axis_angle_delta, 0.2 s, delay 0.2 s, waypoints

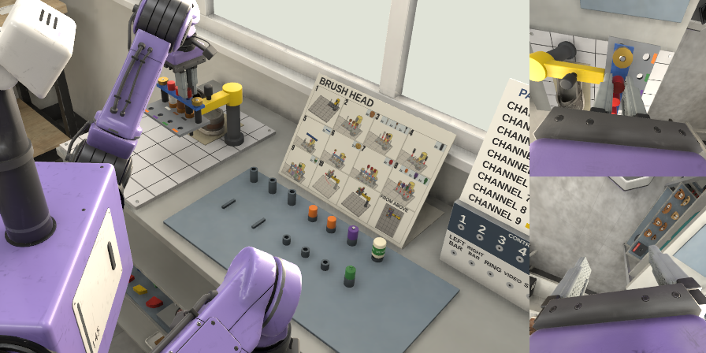R 380 -189 333, 0 0 -100, 0 100 0, 94. L 158 715 267, 0 0 -100, -72 -70 0, 19. Base. Camera 398 -591 1001, -3 79 -61, 100 3 0

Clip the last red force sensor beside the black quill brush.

right position: 0.0 0.0 0.1
left position: 0.0 0.0 -1.1; rotation: 0.07 -0.41 0.91 0.8; gripper: 0.1
base: 0.0 0.0 0.0
